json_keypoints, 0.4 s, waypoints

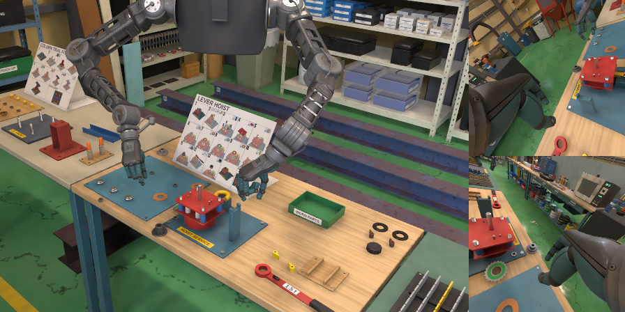R 468 -212 127, -2 25 -97, 100 9 0, 17, tips 15 24 124, 15 69 126, 7 44 74, -10 40 66. L 667 165 215, -1 0 -100, -32 95 0, 17, tips 15 -25 125, 15 -70 125, 6 -43 74, -10 -40 66. Base. Camera 1822 215 947, -88 -8 -46, -10 99 2
{"right": {"points": [470.6, -242.5, 243.5, 449.2, -214.1, 127.4, 486.5, -210.7, 127.4], "thumb": [14.6, 24.0, 124.2], "index": [14.7, 69.2, 125.5], "middle": [6.5, 43.6, 73.8], "ring": [-10.2, 40.4, 66.1]}, "left": {"points": [668.2, 164.9, 334.8, 661.6, 182.5, 214.9, 673.4, 147.8, 214.8], "thumb": [15.2, -24.8, 124.5], "index": [15.4, -69.5, 125.4], "middle": [6.0, -43.3, 74.3], "ring": [-10.0, -39.9, 65.8]}, "base": [0.0, 0.0, 0.000]}

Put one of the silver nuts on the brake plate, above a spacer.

{"right": {"points": [470.1, -242.8, 243.5, 448.9, -214.3, 127.4, 486.0, -210.9, 127.4], "thumb": [14.7, 23.8, 124.3], "index": [14.4, 69.7, 125.5], "middle": [6.5, 43.7, 74.0], "ring": [-10.2, 39.8, 65.8]}, "left": {"points": [668.2, 164.6, 334.6, 661.4, 182.4, 214.7, 673.2, 147.6, 214.5], "thumb": [15.1, -25.0, 124.5], "index": [14.2, -69.1, 125.6], "middle": [5.9, -43.5, 73.9], "ring": [-10.0, -40.0, 65.7]}, "base": [0.1, -0.1, 0.143]}
